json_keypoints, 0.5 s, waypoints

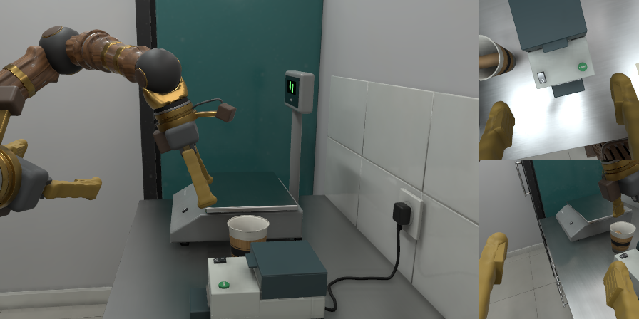R 311 68 1224, 23 95 -20, 87 -30 -40, 100. L 515 202 1150, 34 -1 -94, -1 -100 1, 100. Camera 487 -508 1376, 12 96 -24, 99 -12 1
{"right": {"points": [283.3, -46.0, 1248.0, 259.1, 85.9, 1247.8, 363.3, 50.4, 1200.1]}, "left": {"points": [473.5, 202.8, 1262.3, 514.2, 142.0, 1150.0, 515.3, 261.5, 1149.3]}}

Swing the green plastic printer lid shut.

{"done": true}
